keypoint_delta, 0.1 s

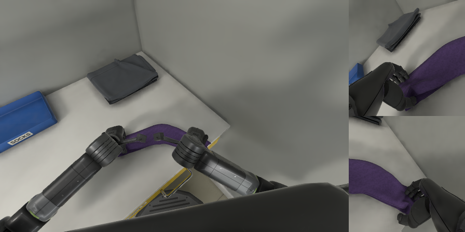R 64 613 265, 0 100 0, 38 0 92, 52, tips 15 13 124, 21 81 125, 4 80 125, -13 81 122, -27 83 109. L -205 613 270, 0 100 0, 30 0 -95, 48, tips 15 -15 125, 21 -79 125, 4 -78 125, -13 -79 121, -27 -81 109. Base. Head -10 56. Camera 1433, 0 83 55, 100 0 0

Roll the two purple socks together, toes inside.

R500489500498500496500500504t500500500i500500500m500501500r500501500 L500486500498500506501499497t500500500i500500499m500501500r500500500l500500500 B500500500
